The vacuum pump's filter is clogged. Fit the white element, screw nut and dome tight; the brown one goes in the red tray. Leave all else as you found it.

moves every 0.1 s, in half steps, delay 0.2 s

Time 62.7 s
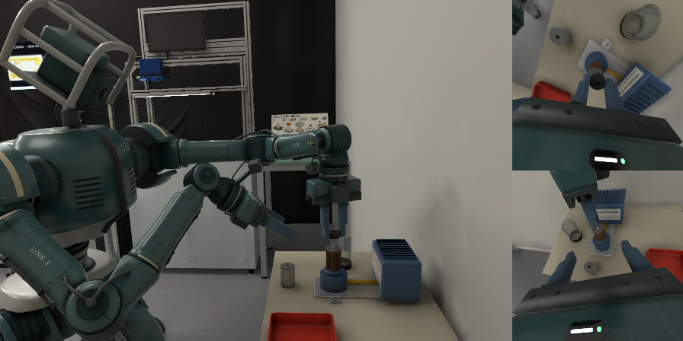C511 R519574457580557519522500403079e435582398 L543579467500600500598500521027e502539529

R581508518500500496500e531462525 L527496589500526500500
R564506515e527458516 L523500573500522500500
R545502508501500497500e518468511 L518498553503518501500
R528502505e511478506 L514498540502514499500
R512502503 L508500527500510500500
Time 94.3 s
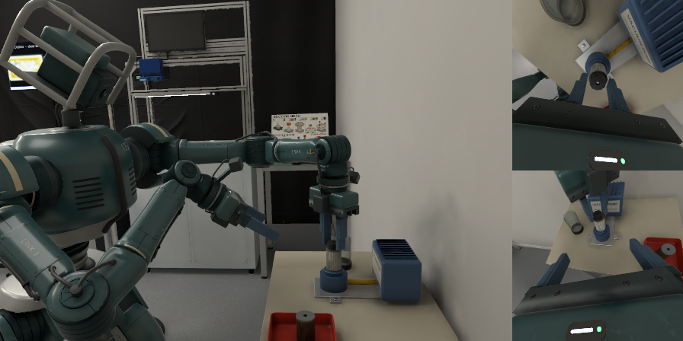C511 R507572456579558518522500402110e434575388 L542586464500600500556500417035e502540527

hold
hold
L500500500500526500500
L500500500500570500500
L500500500500604500500
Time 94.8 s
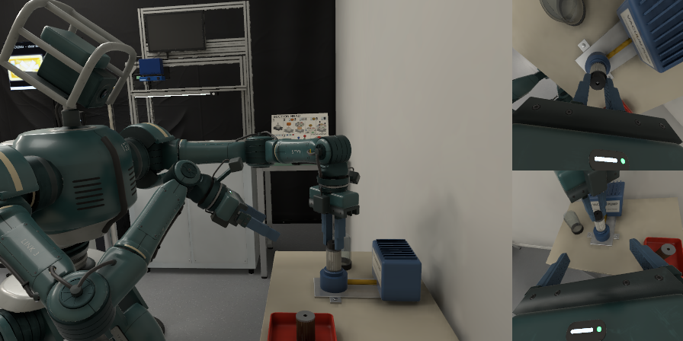C511 R507572456579558518522500402110e434575388 L542586464500600500554500416026e502540527

L500500500501616502500
L500500500501616502500
L500500500500616500500
L500500500500616500500
L500500500500616500500
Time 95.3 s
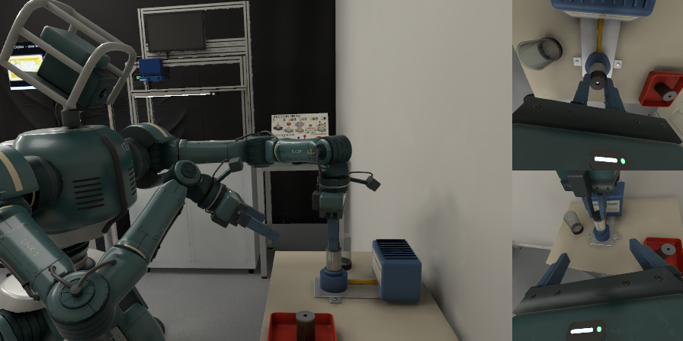C511 R507572456579558518522500402110e434575388 L542586464500600500465500406026e502540527

L500500500500616500500
L500500500500616500500
L500500500501616502500
L501500502501618502500
L501500502499616503500
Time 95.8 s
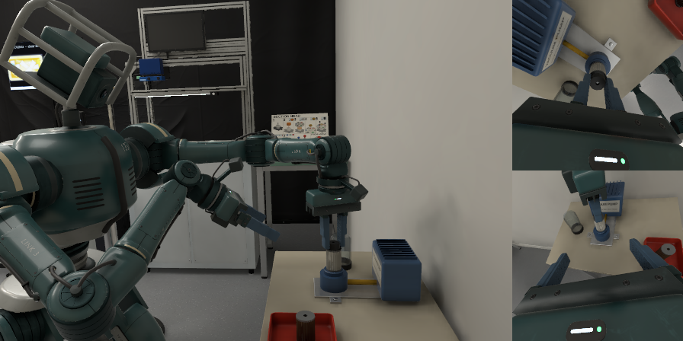C511 R507572456579558518522500402110e434575388 L542586464501600500401501484026e502539527

L501500502499616503500
L500500500501616502500
L500500500500616500500
L500500500500616500500
L501500502500616500500
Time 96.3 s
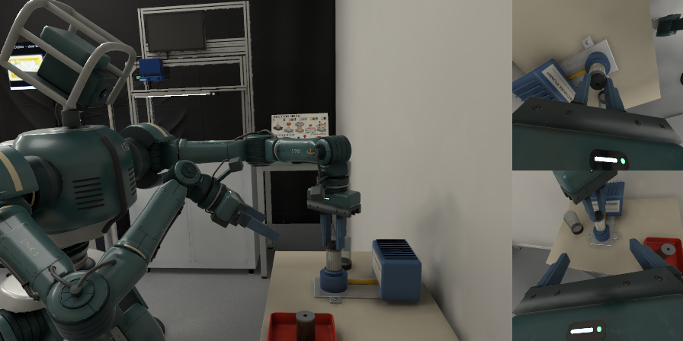C511 R507572456579558518522500402110e434575388 L542586464500600500445500583026e502539527

L501500502500618500500
L501500502500618500500
L500500500500616500500
L500500500500616500500
L500500500500592500500
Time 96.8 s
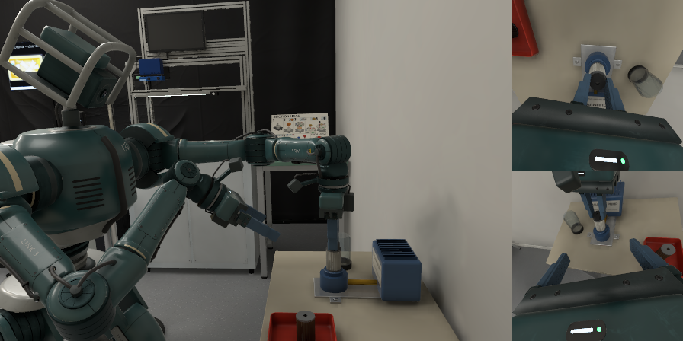C511 R507572456579558518522500402110e434575388 L542586464500600500535500594026e502539528

L500500500500546500500
L500500500500514500500
hold
hold
L500500500500500500510
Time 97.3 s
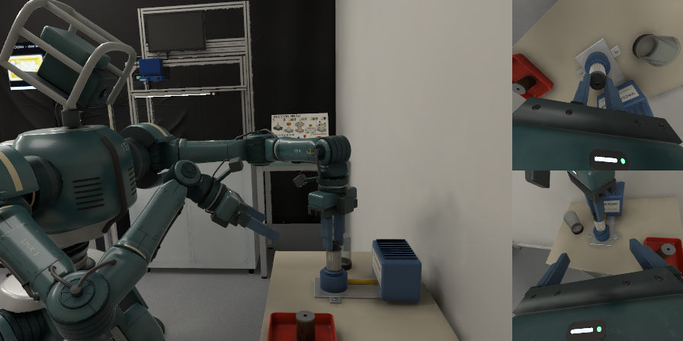C511 R507572456579558518522500402110e434575388 L542586464500600500577500564026e502539528

hold
hold
hold
L500500500500476500500
L500500500500434500500
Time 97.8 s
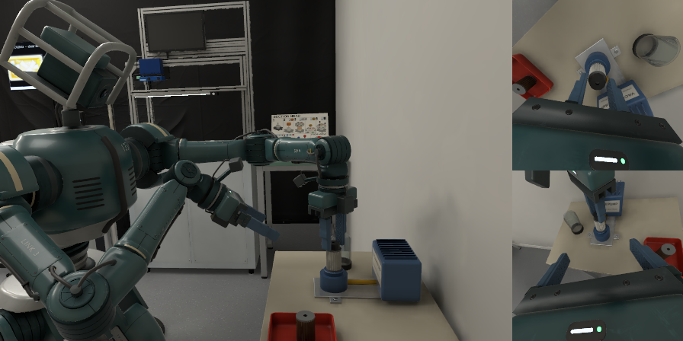C511 R507572456579558518522500402110e434575388 L542586464500600500577500563036e502539528

L500500500500402500500
L500500500500390500500
L500500500500390500500
L500500500500388500500
L500500500500388500500
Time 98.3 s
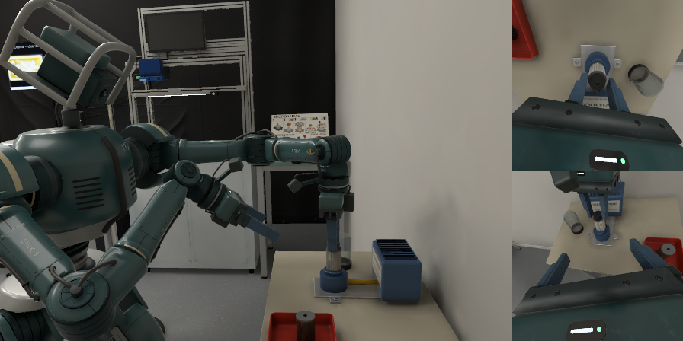C511 R507572456579558518522500402110e434575388 L542586464500600500518500598036e502539527

L500500500500390500500
L500500500500390500500
L500500500500388500500
L500500500500388500500
L500500500500390500500
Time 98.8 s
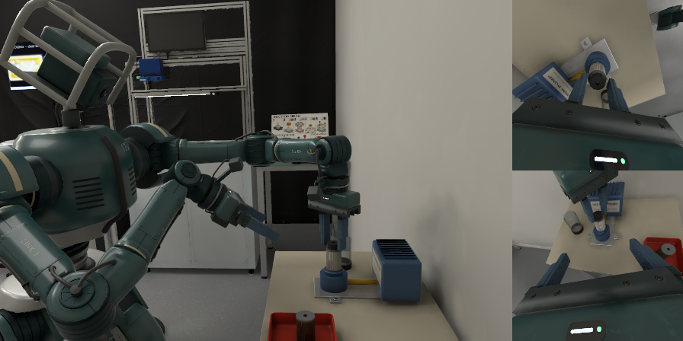C511 R507572456579558518522500402110e434575388 L542586464500600500427500568036e502539527

L500500500502390499500
L500500500502390499500
L500500500500390500500
L500500500499388498500
L500500500499388498500
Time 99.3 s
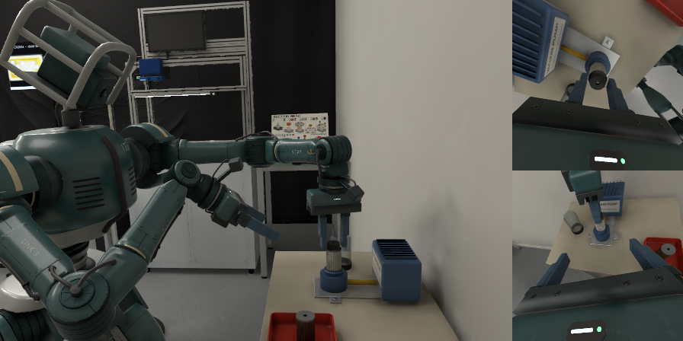C511 R507572456579558518522500402110e434575388 L542586464500600500403500476036e502540527

L500500500500388500500
L500502500500390500500e502494499
L500502500502388499500
L500500500502390499500
L500498500500390500500
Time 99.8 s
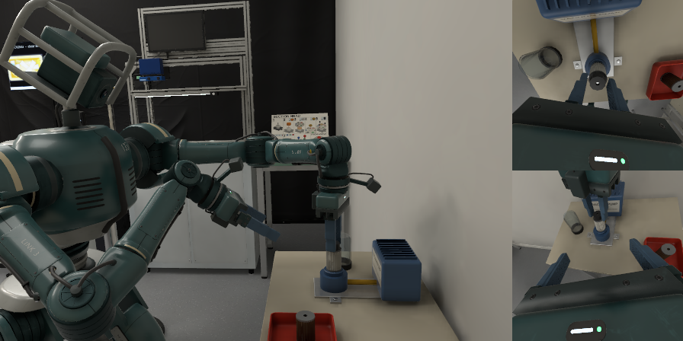C511 R507572456579558518522500402110e434575388 L542586464500600500468500405036e502540527

L500500500500390500500
L500500500500388500500
L500500500500414500500
L500500500500454500500
hold
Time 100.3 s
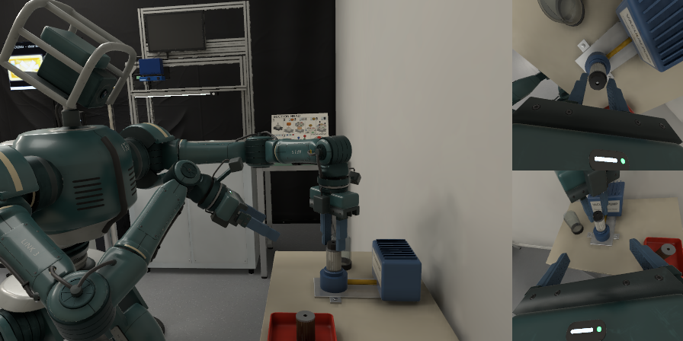C511 R507572456579558518522500402110e434575388 L542586464500600500561500421036e502540527

hold
L500500500500502500464
hold
hold
hold
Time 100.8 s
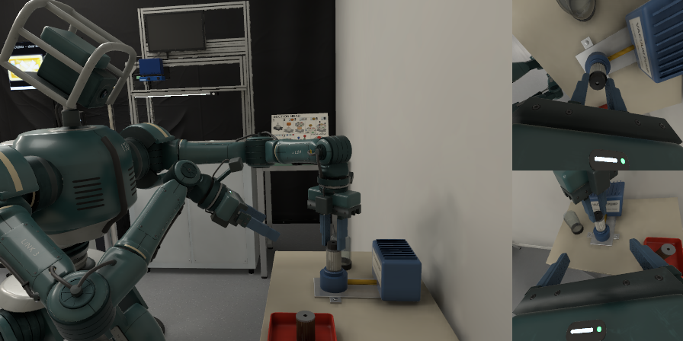C511 R507572456579558518522500402110e434575388 L542586464500600500570500428026e502540527

L500500500500524500500
L500500500500566500500
L500500500500600500500
L500500500500612500500
L500500500500612500500
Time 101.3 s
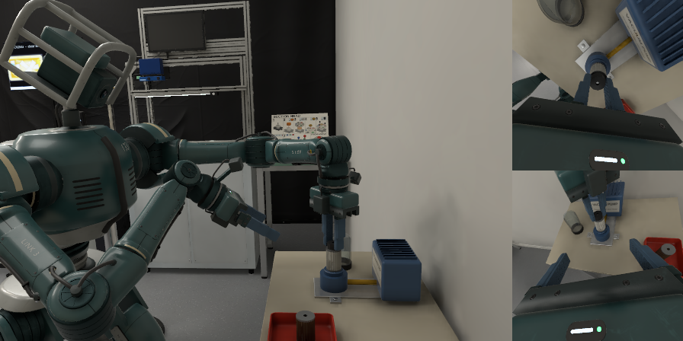C511 R507572456579558518522500402110e434575388 L542586464500600500545500411025e502540527

L500500500500612500500
L500500500500612500500
L500500500500614500500
L500500500501614502500
L500500500501614502500
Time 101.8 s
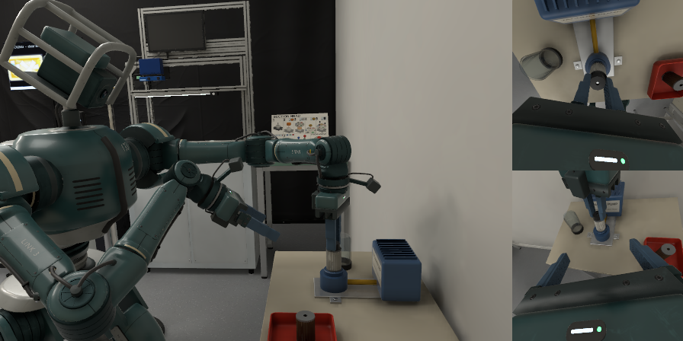C511 R507572456579558518522500402110e434575388 L542586464500600500448500414025e502540527

L500500500501612502500
L500500500501614502500
L501500502501612502500
L501500502501614502500
L501500502501612502500
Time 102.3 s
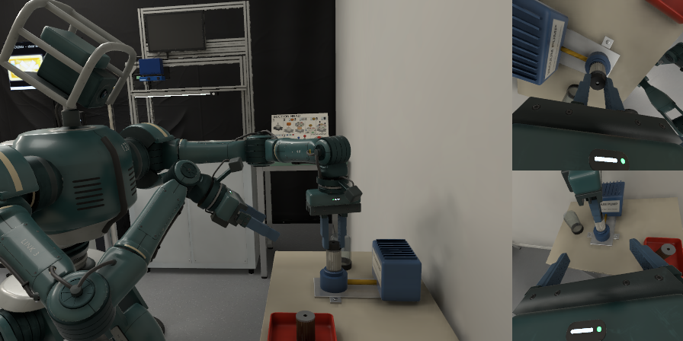C511 R507572456579558518522500402110e434575388 L542586464501600500400501499025e502539527

L500500500501612502500
L500500500501602502500
L501500502501586502500
L501500502501566502500
L501500502501552502500
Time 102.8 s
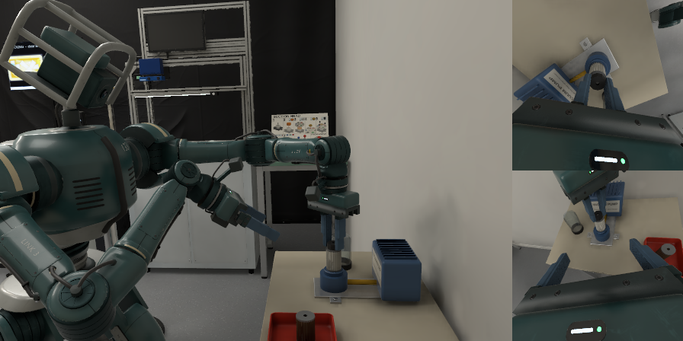C511 R507572456579558518522500402110e434575388 L542586464501600499448501585025e502539528

L501500502501536502500
hold
hold
hold
L501500502502502499515
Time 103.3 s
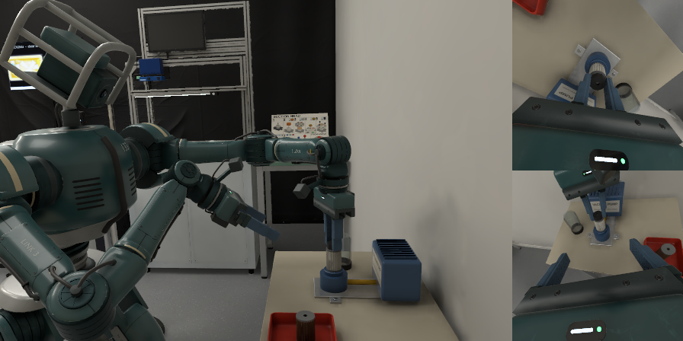C511 R507572456579558518522500402110e434575388 L542586464500600499471501596025e502539528

hold
L500500500
hold
L499496498501494502500
L500486500500486500500
L502476505500476500536
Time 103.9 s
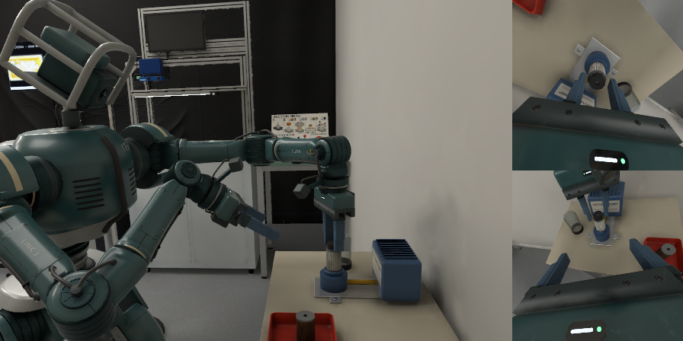C511 R507572456579558518522500402110e434575388 L542586464501600500472500596040e502539527

L507468519500466500500
L514470540500460500500
L524480566500458500500
L528496586500460500500
L530506594500460500500
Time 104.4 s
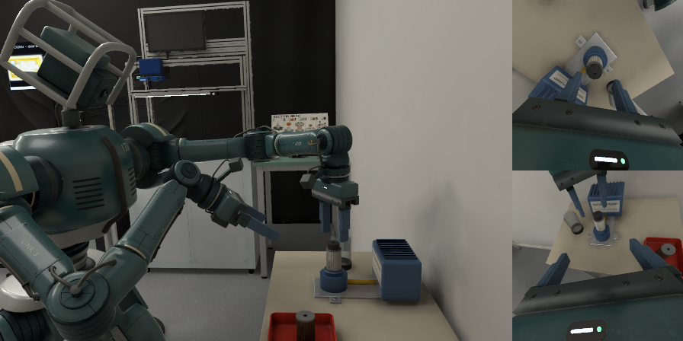C511 R507572456579558518522500402110e434575388 L543580468500600500450500587060e502536530

L528514586500460500500
L523522569500460500500
L517526547500464500500
L511522528500470500500
L504514514500480500500
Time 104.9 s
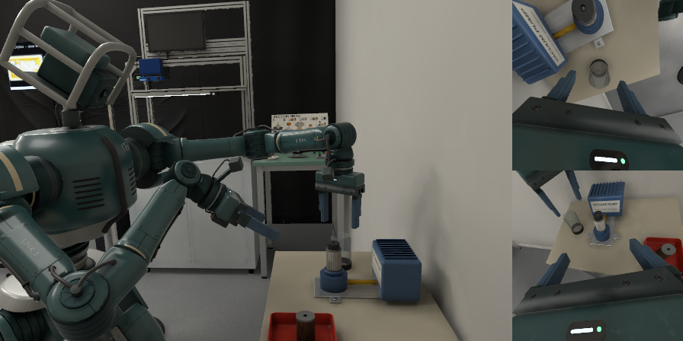C511 R507572456579558518522500402110e434575388 L550582490500600500423500563076e500538545

L501506506
hold
L500500500500500500500
hold
L500506500500494500500
L500516500500486500500
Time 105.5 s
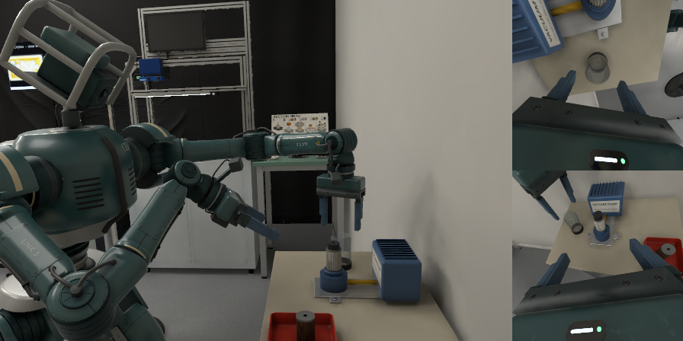C511 R507572456579558518522500402110e434575388 L552585494500600500414500550076e500539547

L500532500500476500500
L500548500500466500500
L500556500500460500500
L500552500500460500500
L501540502502464499500
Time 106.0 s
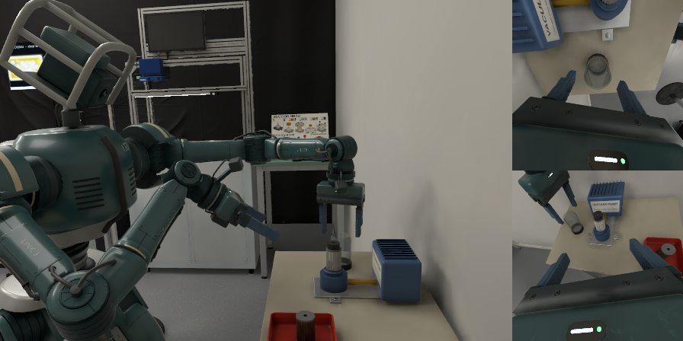C511 R507572456579558518522500402110e434575388 L552591494500600500407500536076e500542548

L500526500500470500500
L500512500500480500500
L500504500500490500500
hold
hold
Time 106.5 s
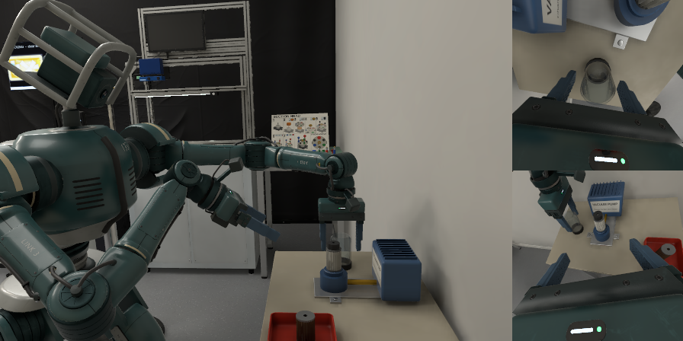C511 R507572456579558518522500402110e434575388 L552600494500600500400500507076e500546548

L500500500500500500460
L500500500500500500460
L500500500500500500460
L500500500500500500460
L500500500500500500460
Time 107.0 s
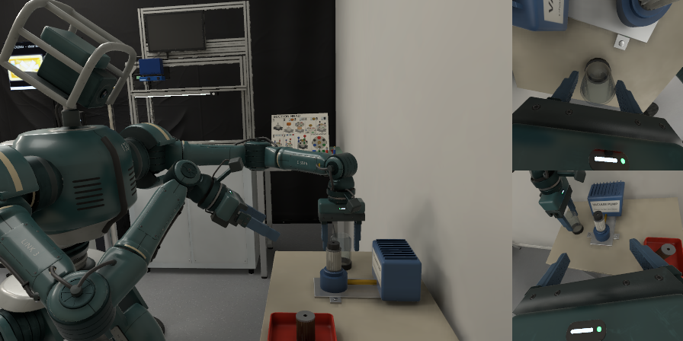C511 R507572456579558518522500402110e434575388 L552600494500600500400500505058e500546548

L500500500500500500490
L500500500500500500490
L500500500500500500490
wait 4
L500490500
L499478498
L498452495500492500500
L496428491500480500500
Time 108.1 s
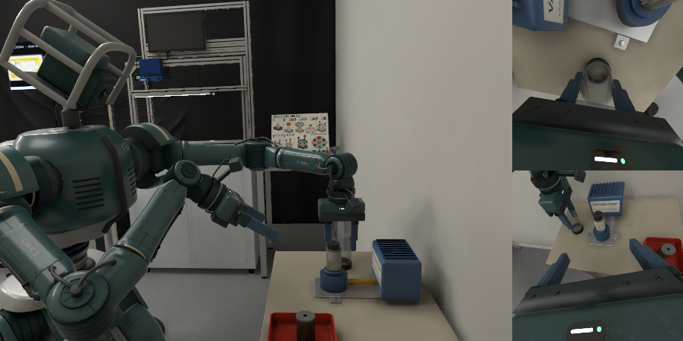C511 R507572456579558518522500402110e434575388 L552599494500600500400500505052e500545548

L496406486500470500500
L496400482500464500500
L491404471500460500500
L485420458500460500500
L478444437502460499500
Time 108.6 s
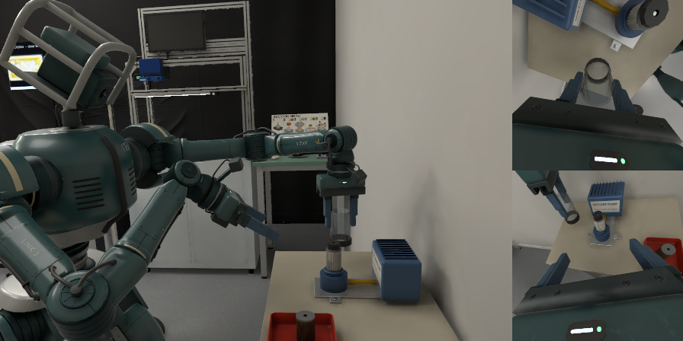C511 R507572456579558518522500402110e434575388 L551581491500600500401500486052e500538545

L472470420502460499500
L470490410500460500500
L472502414500460500500e501490440
L477526436500460500500
L485546458499458498500
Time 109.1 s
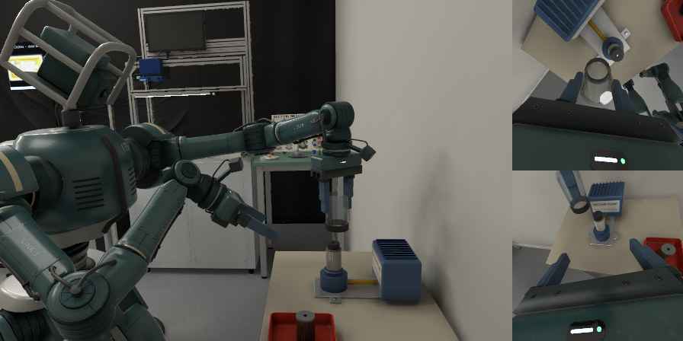C511 R507572456579558518522500402110e434575388 L545568474500600500413500451052e502532532

L494566483497458499500
L498572495498462501500
L500564500500468500500
L500550500500474500500
L500534500500484500500
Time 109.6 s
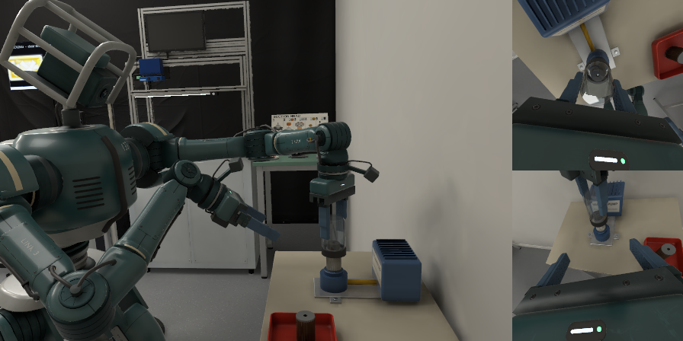C511 R507572456579558518522500402110e434575388 L542581464500600500436500423052e502537527

L501522502
L500512500
L500506500
hold
hold
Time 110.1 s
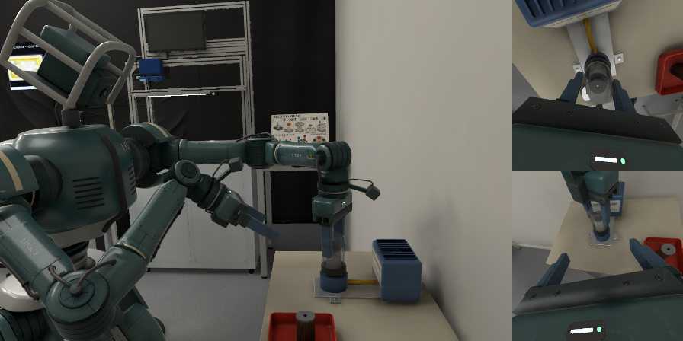C511 R506572456579558518522500402110e434575388 L542589464499600500446499416052e502541527

L501504502501544497500
L501504502499586498500
L501504502500606500500
L503504501500608500500
L503504501500608500500
R500500500 L500504500500608500500
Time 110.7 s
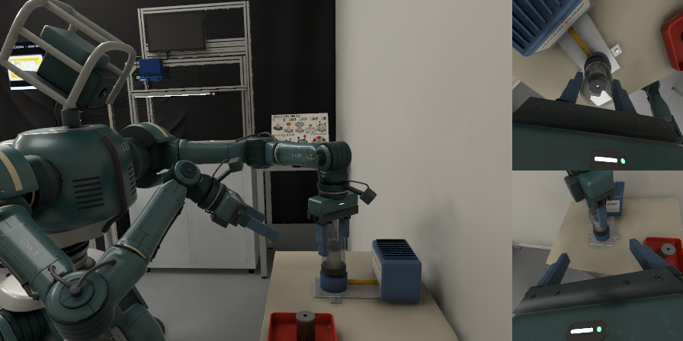C511 R506572456579558518522500402110e434575388 L542589464500600500413500450052e502541527

L500504500500608500500
L500504500500608500500
L500504500500608500500
L500504500500608500500
L500504500501608502500
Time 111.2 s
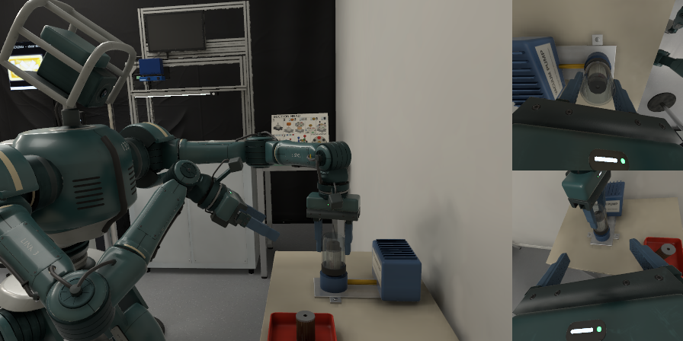C511 R506572456579558518522500402110e434575388 L542589464500600500409500542052e502540527

L500504500501608502500
L500504500501608502500
L500504500501608502500
L500504500501608502500
L500504500501608502500
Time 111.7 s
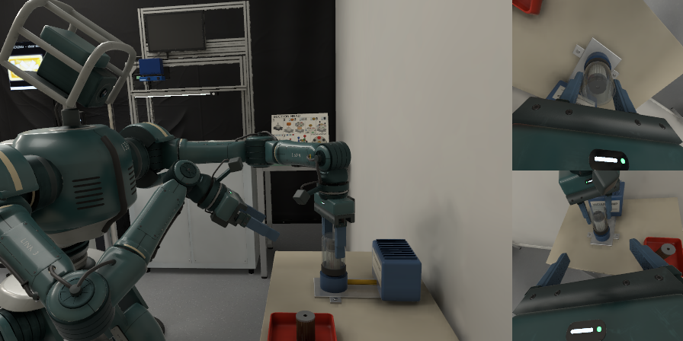C511 R506572456579558518522500402110e434575388 L542589464501600500482500598052e502540528

L500504500501608502500
L500504500501602502500
L500504500501566502500
hold
L501504502503506501500
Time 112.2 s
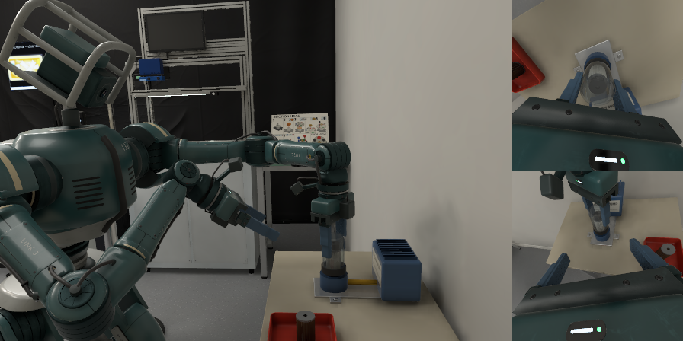C511 R506572456579558518522500402110e434575388 L542589464501600499569500572052e502540528

hold
hold
L501504502501500502510
L501504502501500502508
hold
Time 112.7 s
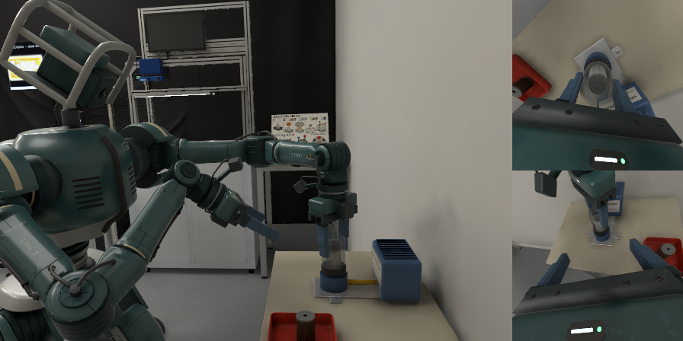C511 R506572456579558518522500402110e434575388 L542589464501600499577500564052e502540528

hold
L497500499503494501500
L500500500502454499500
L500500500500412500500
L500500500500388500500
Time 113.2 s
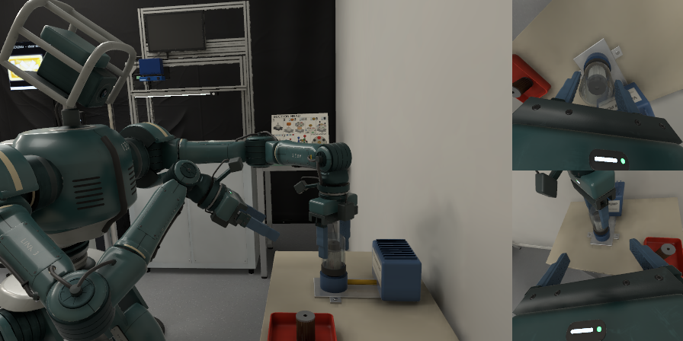C511 R506572456579558518522500402110e434575388 L542590464500600500576500565060e502540527

L500500500500384500500
L500500500500382500500
L500500500500384500500
L500500500500384500500
L500500500501384497500
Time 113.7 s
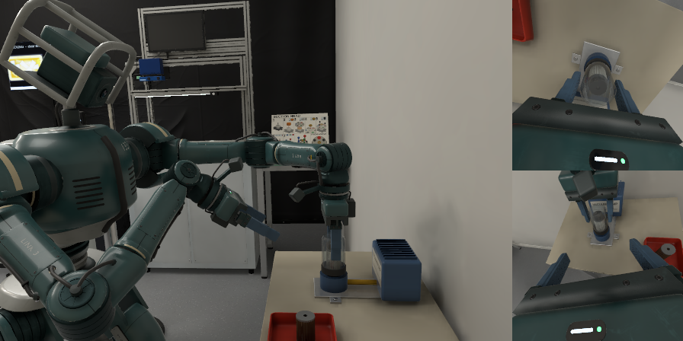C511 R506572456579558518522500402110e434575388 L542590464500600500494500600060e502540527

L500500500501384497500
L500498500500384500500
L500498500500384500500
L500500500500384500500
L500500500500384500500
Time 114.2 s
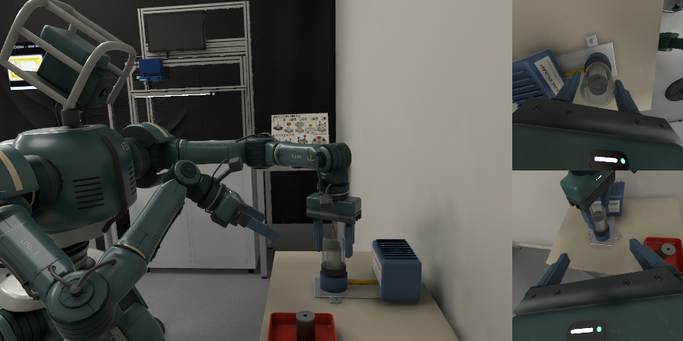C511 R506572456579558518522500402110e434575388 L542590464500600500410500545060e502541527

L500500500500384500500
L500500500501384497500
L500500500501382497500
L498500501500384500500
L498500501500384500500e501492502
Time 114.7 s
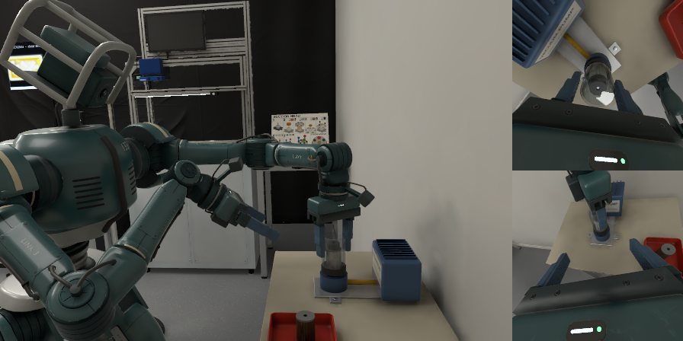C511 R506572456579558518522500402110e434575388 L542590464500600500416500445060e502542527

L500500500500386500500
L502498499500384500500
L500498500500384500500
L498500501500384500500
L500500500502386499500
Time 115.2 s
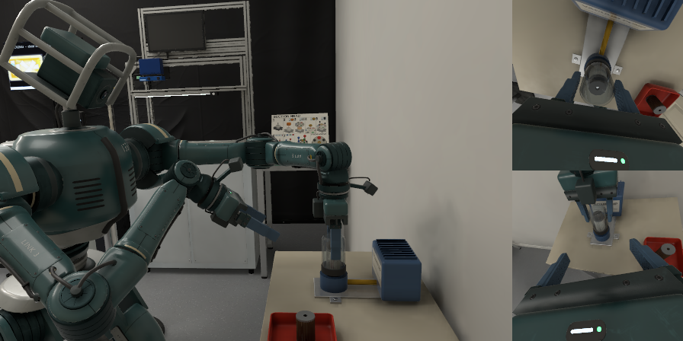C511 R506572456579558518522500402110e434575388 L542589464500600500506500400060e502541527

L500500500502386499500
L500500500500384500500
L500500500500390500500
L500500500500428500500
hold
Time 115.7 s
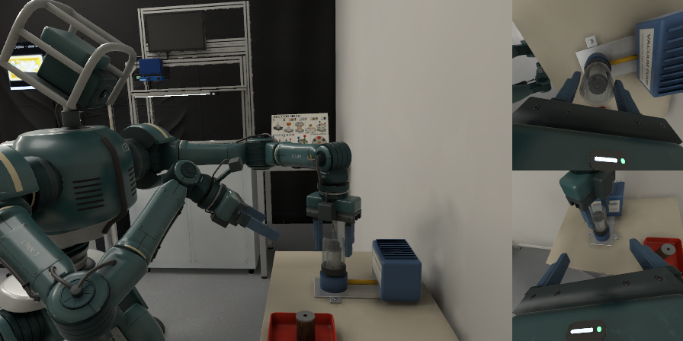C511 R506572456579558518522500402110e434575388 L542589464500600500589500454060e502542527

hold
L501500502500500500460
L500500500500500500460
L500500500500500500460
L500500500500502500460
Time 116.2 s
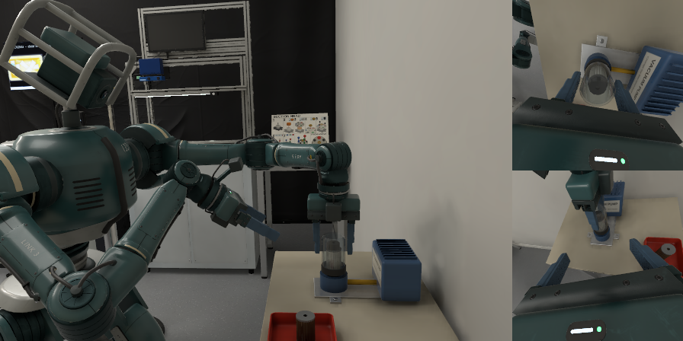C511 R506572456579558518522500402110e434575388 L542589464500600500599500485055e502542527

L500500500500508500490
L500500500500546500490
L500500500500590500490
L500500500500612500500
L500500500500616500500
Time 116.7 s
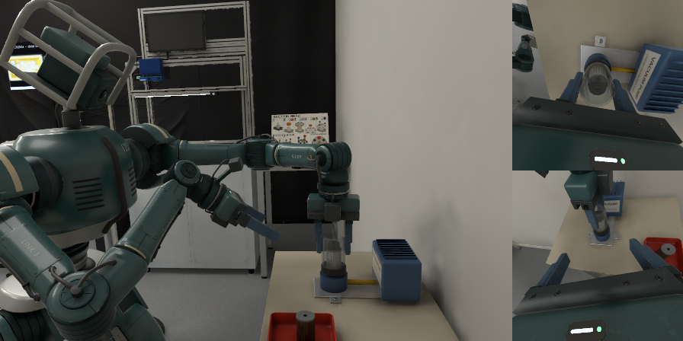C511 R506572456579558518522500402110e434575388 L542589464500600500596500472052e502542527

L500500500500616500500
L500500500500618500500
L500500500501616502500
L500500500501616502500
L498500501501616502500
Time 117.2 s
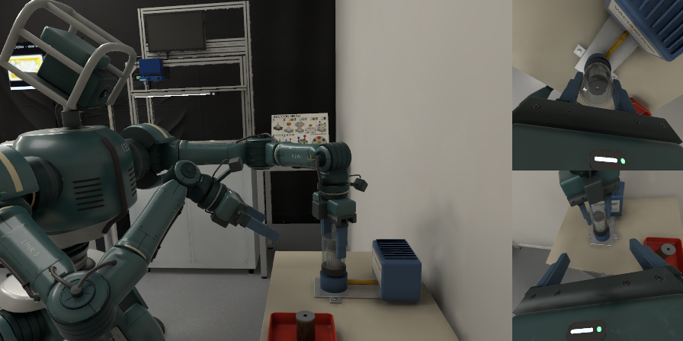C511 R506572456579558518522500402110e434575388 L542589464500600500525500403052e502541527

L498500501501616502500
L498500501501618502500
L498500501501616502500
L499500503501616502500
L499500503501616502500
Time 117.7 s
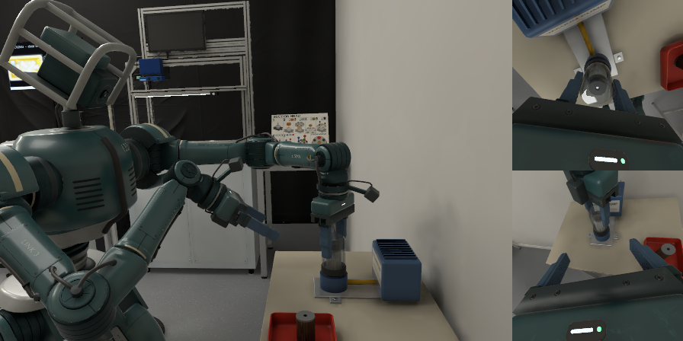C511 R506572456579558518522500402110e434575388 L542590464501600500429500430052e502541528

L499500503501618502500
L501500502503618501500
L501500502503616501500
L501500502503614501500
L501500502503616501500
